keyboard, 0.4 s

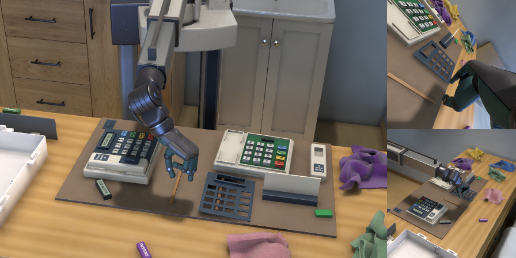R -4 924 1203, -8 98 -17, 97 4 -23, 15, tips 15 24 122, 15 72 123, 7 36 87, -8 32 78, -18 32 70. Base. Camera 1025, 2 54 84, 100 -3 0

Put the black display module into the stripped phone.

> a111 f5 w9 k3 q21 l1
